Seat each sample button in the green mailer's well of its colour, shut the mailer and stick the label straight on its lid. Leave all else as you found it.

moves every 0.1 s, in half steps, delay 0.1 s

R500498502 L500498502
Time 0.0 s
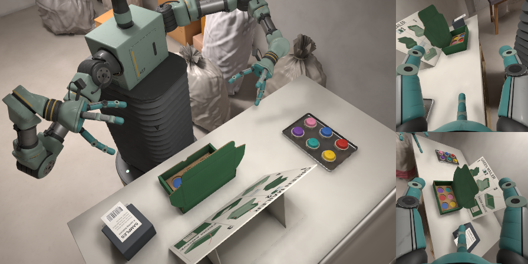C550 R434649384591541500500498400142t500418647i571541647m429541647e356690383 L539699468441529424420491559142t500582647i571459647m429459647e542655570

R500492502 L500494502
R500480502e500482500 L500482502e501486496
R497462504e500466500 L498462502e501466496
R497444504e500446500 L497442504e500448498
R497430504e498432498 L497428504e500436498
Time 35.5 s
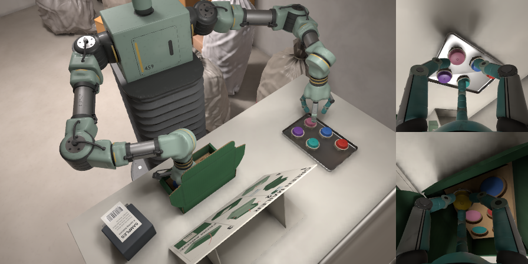C550 R479723370502599487529512595032t500477646i521512646m479511646e408660371 L602712446515598488598488518051t500534646i529483647m471483647e585655523

R497476504t500498500i503502500m498502500 L497550505505500515500t500496499i493504498m507504498
R496456507t500497500i504502500m497502500 L497550504505500513500t500500501i499500500m501501500
R496432509 L495544503t500494499i493504498m507504498
R496424511i501501500m498501500 L495532503t500500501i502499501m498499501
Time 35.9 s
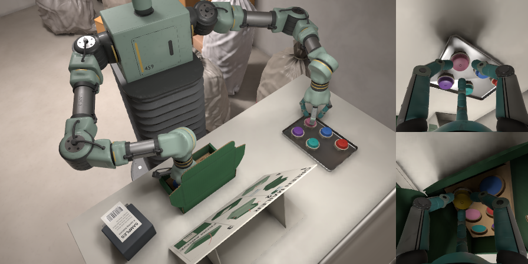C550 R479721370502599487529512595038t500474647i524513646m477513647e407658371 L602719447508599491598494518040t500529646i524486646m476486646e585658522

R496428509t500499500m499501500 Lt500501500
R496446509t500499500i500501501
R497466505m500501500 L498500500500500500500
hold
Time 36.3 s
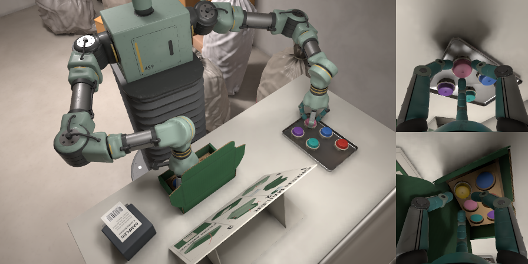C550 R479710372502599487529512595042t500471647i525514646m475514647e407651370 L601724447506599492598495518042t500529647i525486647m475486647e585659521

hold
L498496502
hold
hold
R486488499496492499500 Lt500495500i495502500m504503500
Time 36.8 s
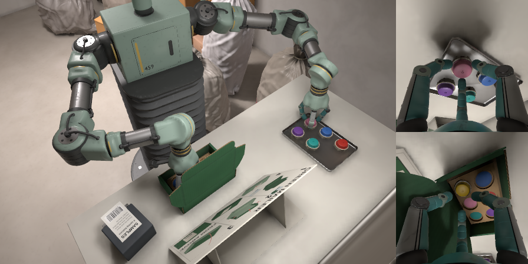C550 R479708372502599487529512595042t500471647i525515647m475514647e408650370 L602724447506600492598496518043t500530647i525486647m475485647e585660521

R476476497490484498500
R460462494484472497500 Lt500495500i495502500m505503500
R453452492480462498500 L496492501t500499499i498501499m502501499
R449448489478456497500 L498472502t500494498i493505497m508504497
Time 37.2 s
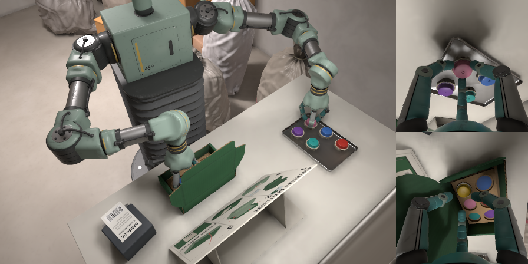C550 R475705371504598482521517596042t500471647i525515647m475514647e404648369 L602724447506600492598496518037t500526647i522487647m477487647e585659521

R449446487478454497500 L494446499t500489496i487508494m514508494
R452448484478452499500 L479418492495500497500t500491497i489507495m511507495
R455450480480452500500 L457404481489500496500
R458452477480452500500 L422420463481500492500i488506495
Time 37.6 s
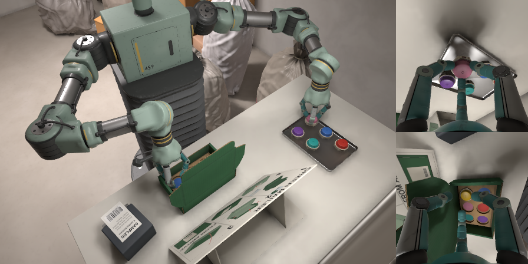C550 R468697369511595472497528596042t500471647i525515647m475514647e394641369 L600716446506599491598495518034t500525646i522488646m479487646e585657521

R461454473482452500500 L394448449476500489500
R465456470484450501500 L372474439474502488500i488505495m509507496
R468458469485450503500 L363486433472502488500
R470458465485450503500 L361488432474502488500
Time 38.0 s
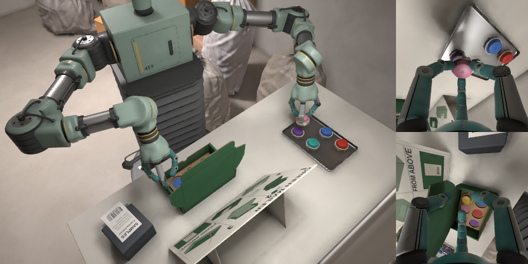C550 R463690364519593467472537589042t500471647i525515647m475514647e384636370 L585708438512597479598492519034t500525646i522488646m479487646e585656521

R473458464487448501500 L359490432477500491500
R475458462487448501500 L359490432481500492500t500491496i491505496m509508495
R478458459489448502500 L359490432483500494500
R478460457492448500500 L361490430487500495500m510509495e481528363
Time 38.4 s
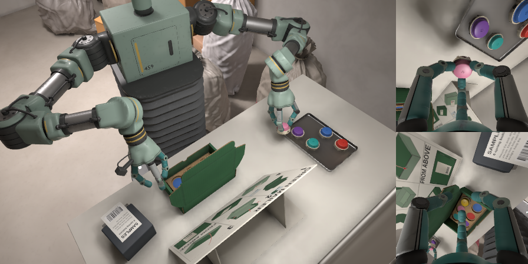C550 R459684359527591467449542575042t500471647i525515647m475514647e375634373 L564707427517593468597489520032t500525646i519488645m479487646e585662511

R481458455492448500500 L361492430491500496500t500490497e478506352
R481458453494448499500 L362492428i490506496e470480339
R481456453496448499500 L362492428t500490496m511509494e461458333
R481454453498448498500 L364492427502500500500t500489496e450444330
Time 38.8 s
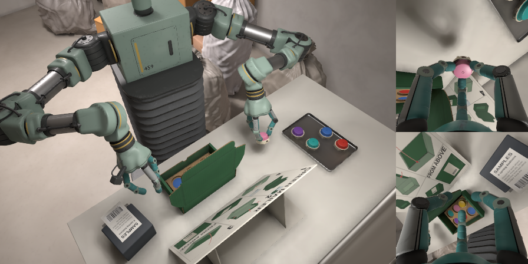C550 R457678352535590472431544557042t500471647i525515647m475514647e367632375 L543706416519591463597488520032t500525646i519488645m479488646e582665489

R481454453499450496500 L366494425505500503500m512510494e437432334
R484458458499456496500 L369494424511500504500t500489495i490507495e423428339
R487464467499464496500 L371496422515500507500t500488495i489507495m513511494e413432351
R492476480499476496500 L372496418519500508500t500487495i488508494m514511493e400450361
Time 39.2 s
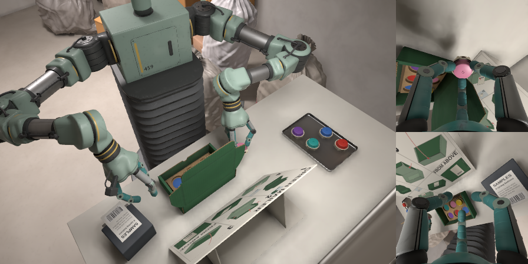C550 R454672344542589482419546537042t500471647i525515647m475514647e364631377 L522706404518592466597488520032t500525646i519488645m479488646e573655463

L375498415520500510500e390474373
L377498413524500511500e381494383
R502496502500498500500 L383500412526500514500
L399500424524500513500
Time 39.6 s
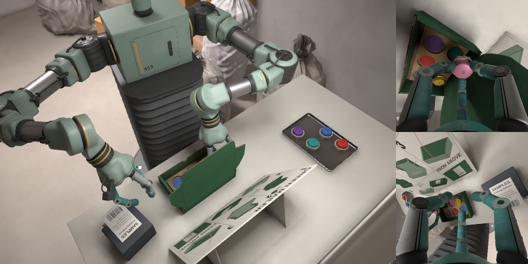C550 R453670342545588485417547531042t500471647i525515647m475514647e363631377 L503706391514597478598491519032t500525646i519489645m479488646e557649442

L420502441520500510500
R501496504 L449500463513500507500
L472498480
L488498491504502503500m513512493
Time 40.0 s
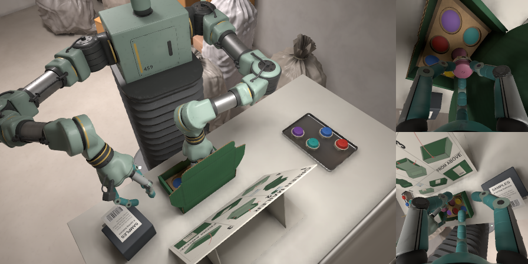C550 R453670342545588485417547530042t500471647i525515647m475514647e363631377 L491706381509599489598493518032t500525646i519489645m479488646e542649431

hold
L500498502500500502500
hold
hold
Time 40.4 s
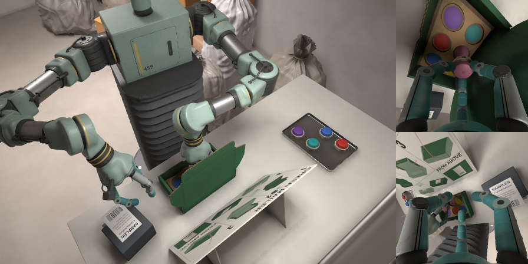C550 R454670342545588485417547530042t500471647i525515647m475514647e363631377 L490707380508599490598494518032t500525646i519489645m479489646e540649430

hold
hold
Lt500486494i490508495
R503498505
L503498505
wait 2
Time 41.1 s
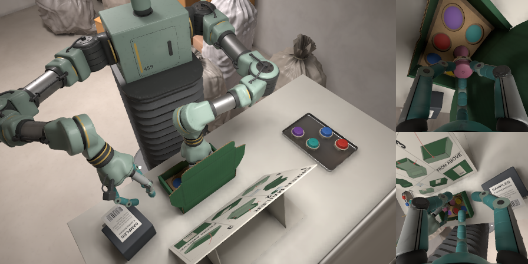C550 R454670342545588485417547530042t500471647i525515647m475514647e363631377 L490707381507599489598495518032t500525646i519489645m479489646e541650430

L504496503
hold
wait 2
L502522502500500498500
L504544503
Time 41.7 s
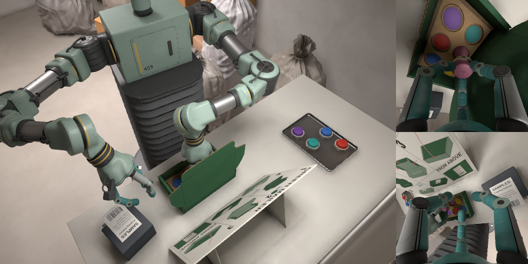C550 R454670342545588485417547530042t500471647i525515647m475514647e363631377 L490706381507599489598495518032t500525646i519489645m479489646e541650431

L504566503
L504570501
L504562501
L502548502
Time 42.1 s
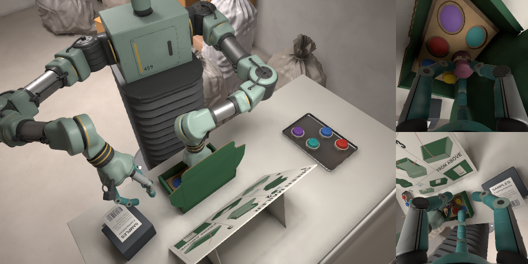C550 R454670342545588485417547530042t500471647i525515647m475514647e363631377 L491716380508599490598494518032t500525646i519489645m479489646e541655431

R501496504 L502536502
L501528504
L502520502
hold
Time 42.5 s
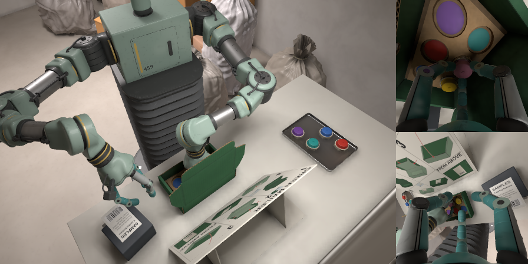C550 R454670343545588485417547530042t500471647i525515647m475514647e363631377 L491722380508599490598494518032t500525646i519489645m479489646e540659431

Li491508495m513512492
hold
hold
hold
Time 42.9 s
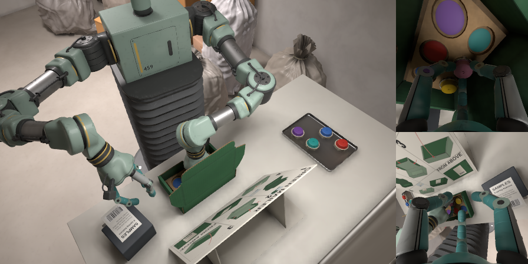C550 R454670343545588485417547530042t500471647i525515647m475514647e363631377 L491723380508599489598494518032t500526646i518489645m478489646e540660432

Lt500493497i496504498m507506497
Lt500499500i500500501m500500501
Lt500501500i501499500m499499500
Lt500502500i503498501m498499500
